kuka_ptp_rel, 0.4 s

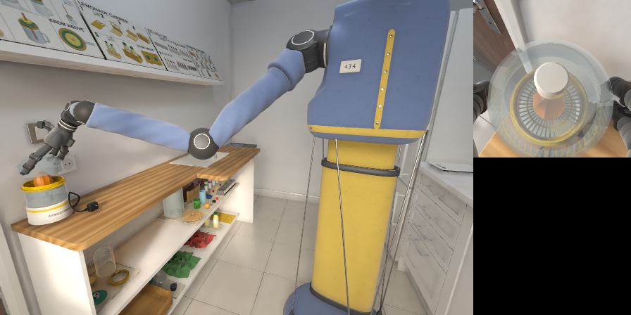R joints 44 24 50 67 37 -68 41, 769 -1053 1082, 43 -46 -78, -75 -67 -2, 132, tips 0 -80 177, 15 75 178, -15 75 178. Torso joints 911. Base. Camera 1051 50 1328, -81 -52 -26, -54 84 0

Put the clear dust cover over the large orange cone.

PTP_REL {A1 -0.10, A2 -1.14, A3 2.95, A4 -1.70, A5 -2.62, A6 3.19, A7 0.24}
GRIP(116.9)
